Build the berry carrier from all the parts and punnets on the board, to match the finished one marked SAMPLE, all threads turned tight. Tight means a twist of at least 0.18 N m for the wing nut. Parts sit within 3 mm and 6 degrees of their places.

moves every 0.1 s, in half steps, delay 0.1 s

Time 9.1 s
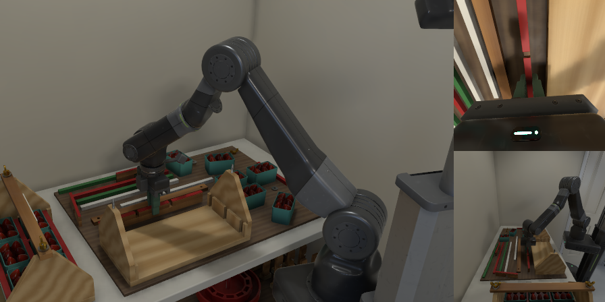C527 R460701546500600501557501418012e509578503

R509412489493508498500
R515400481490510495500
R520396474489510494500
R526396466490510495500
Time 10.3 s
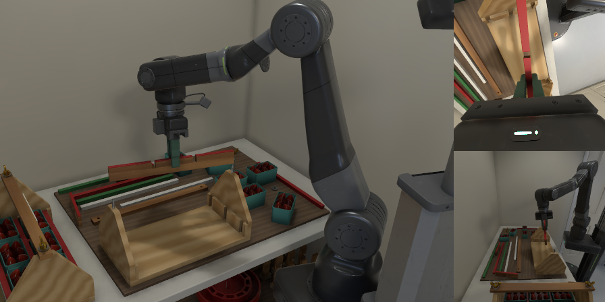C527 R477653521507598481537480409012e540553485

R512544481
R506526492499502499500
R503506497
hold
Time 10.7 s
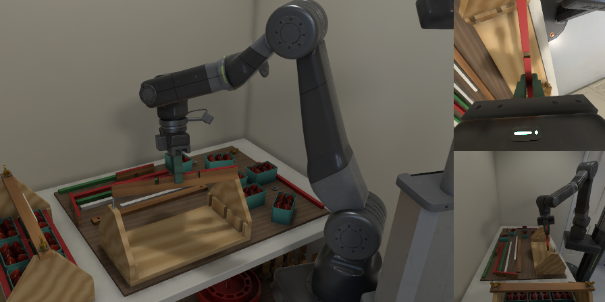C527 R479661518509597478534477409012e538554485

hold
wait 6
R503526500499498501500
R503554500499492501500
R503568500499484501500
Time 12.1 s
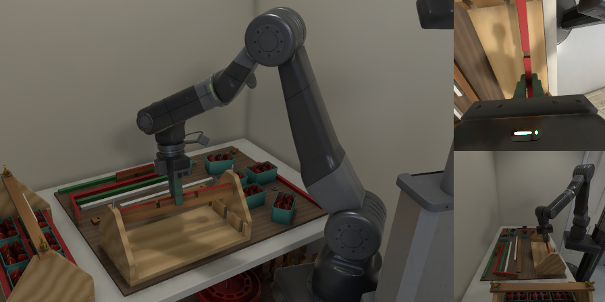C527 R479679517512597479550476417012e527560489

R503552500501496501500
R500530503
R497510508501500501500
R498506504511500509500
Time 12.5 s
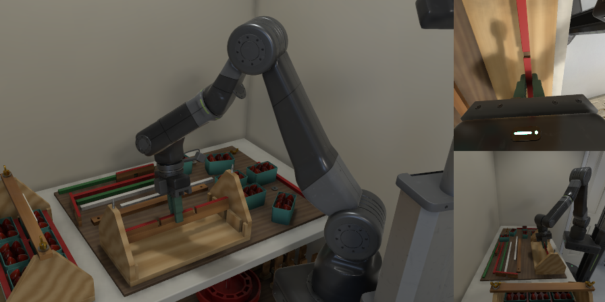C527 R479690518514597480555476420012e520565491

R503508497522500515500
R504508496526500517500
R504510496523500517500
R503520497515500511500
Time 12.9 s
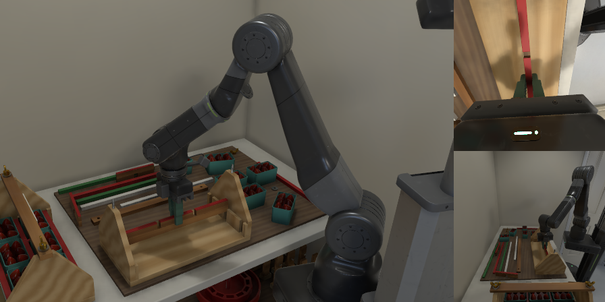C527 R478692518505600493556492418012e523562488

R503530497
R503534500
R503528500
R503516500
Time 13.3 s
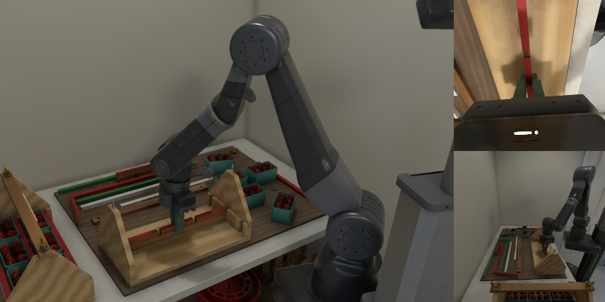C527 R478699518500600500557500418012e520563487

hold
R501500499
hold
R501500499500500500510
R501500499500500500508
hold
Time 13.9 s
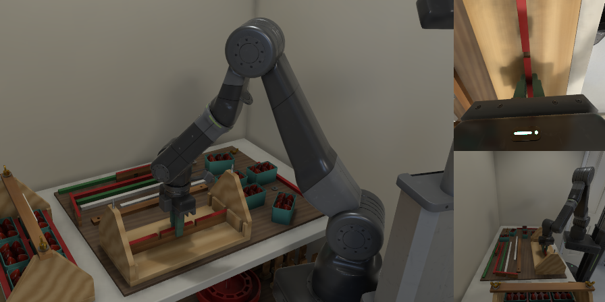C527 R479701518500600500556500417012e519565487

hold
hold
R503500500
hold
hold
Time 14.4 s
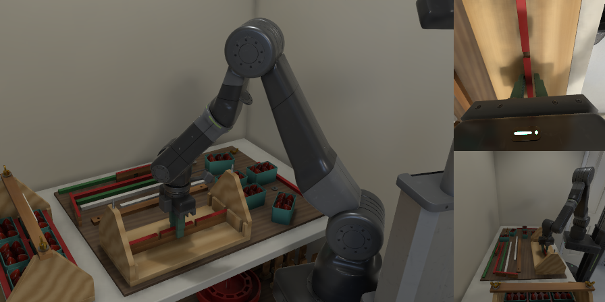C527 R479701518500600500557500418020e519565487

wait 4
R501498501
hold
hold
hold
R501476499
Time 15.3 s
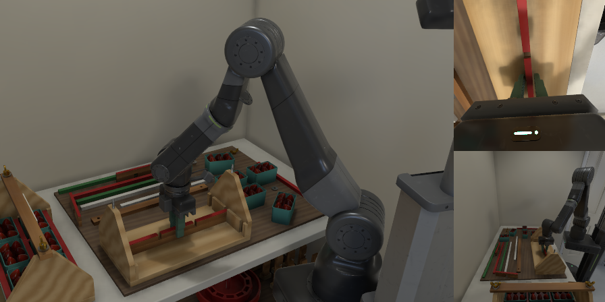C527 R479701518500600500557500418020e519565487

R499454501
R485458513
R467474530500500500503
R442484550
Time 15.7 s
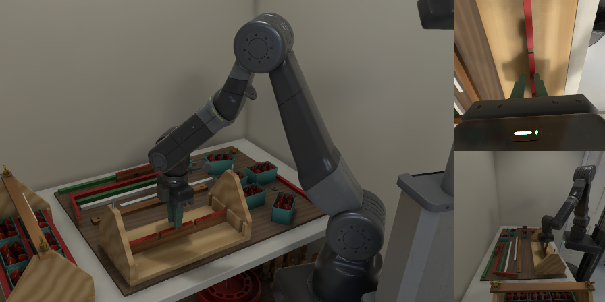C527 R476693520500600500556500417020e523562487

R426488561
R419492568
R420494570
R420496570
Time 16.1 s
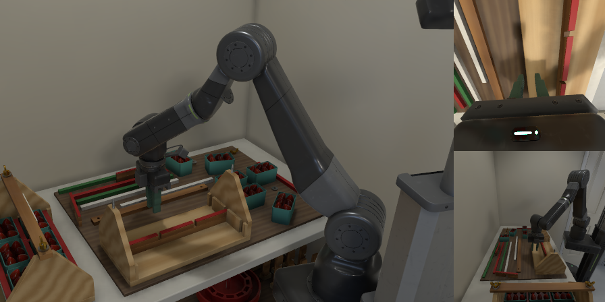C527 R459691534501600500557500418023e515569493

R419498568
R419502568
R419504568
R419506568
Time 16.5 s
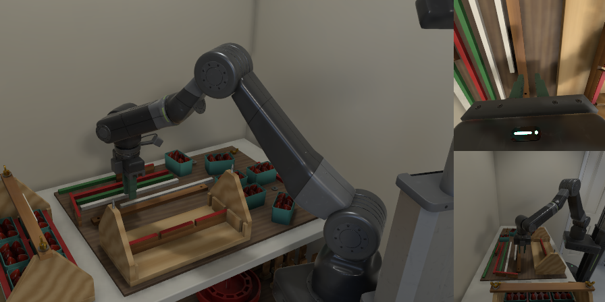C527 R441692550501600500556499417023e505581501

R419508568
R420514567
R425518563
R445524547
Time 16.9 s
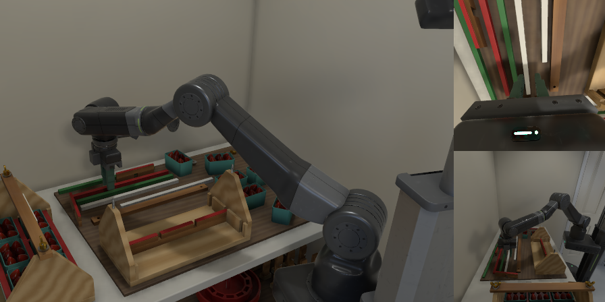C527 R422695565501600500556499417023e493602510

R466524528
R484514512
hold
hold
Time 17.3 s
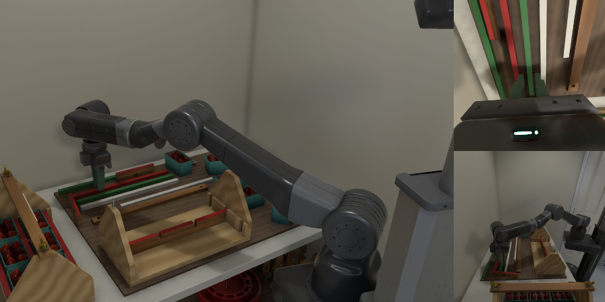C527 R416699570501600500557499418023e487620515

hold
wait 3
R503496497
hold
hold
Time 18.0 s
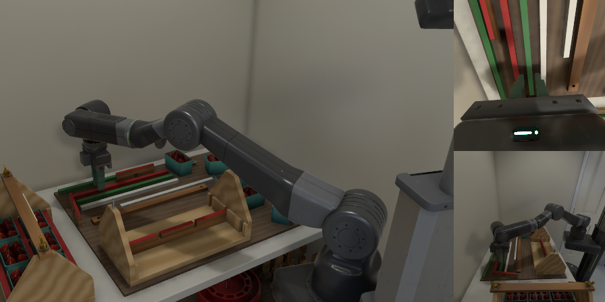C527 R416699570500600500557500418023e487619515

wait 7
R503514497
R503528497501502501500
R503532497
R501524499
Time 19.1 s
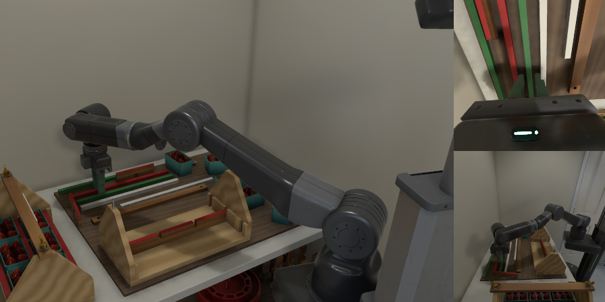C527 R416702570500600500556500417023e487620515

R503522500
R503518500
R503510497
R503502497
